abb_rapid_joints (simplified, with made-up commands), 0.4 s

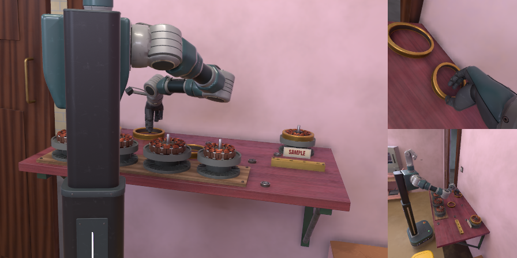R joints 60 40 -73 83 40 -58 50, 658 -159 48, 0 1 -100, 100 1 0, 24, tips 15 28 124, 23 67 125, 6 66 125, -10 40 66, -21 39 59. Torso joints 737. Base. Camera -1071 -97 478, 96 -14 -24, -13 -99 4
MoveAbsJ [60.1,39.7,-73.3,83.1,40.2,-57.6,50.4], v10, fine, tool0;
g_MoveTo 23.9;
Set_thumb [15.0,27.5,124.2];
Set_index [23.5,66.6,125.5];
Set_middle [5.9,66.2,125.0];
Set_ring [-9.8,40.1,66.0];
Set_little [-21.0,39.1,59.4];
Set_torso [736.8];
Set_base [0.0,0.0,0.0];

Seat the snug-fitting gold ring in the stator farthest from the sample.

MoveAbsJ [57.7,40.0,-73.4,83.4,38.4,-56.2,51.6], v60, fine, tool0;
Set_thumb [15.2,27.3,124.3];
Set_index [23.6,66.1,125.2];
Set_middle [5.9,66.4,125.1];
Set_ring [-9.9,40.2,66.6];
Set_little [-21.4,39.2,59.9];
Set_base [-0.1,0.0,0.0];
